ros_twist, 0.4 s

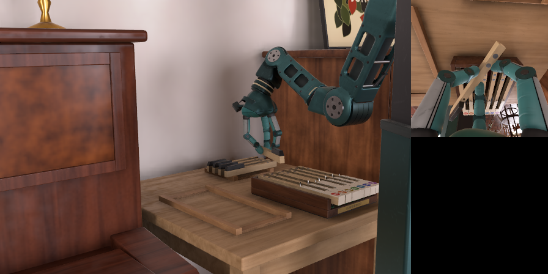R 408 225 112, -6 -10 -99, 9 -99 9, 28, tips 0 -9 152, 25 14 153, -25 14 153. Base. Camera -845 481 371, 98 -7 -17, -8 -100 -2

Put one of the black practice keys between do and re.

twist: {linear: {x: -0.194, y: -0.034, z: -0.027}, angular: {x: 0.20, y: -0.19, z: 0.92}}
gripper: {position: 0.013}
thumb: {thumb_x: 0.000, thumb_y: 0.000, thumb_z: 0.000}
index: {index_x: 0.000, index_y: 0.000, index_z: 0.000}
middle: {middle_x: 0.000, middle_y: 0.000, middle_z: 0.000}
cmd_vel: {linear: {x: 0.000, y: 0.000}, angular: {z: 0.000}}
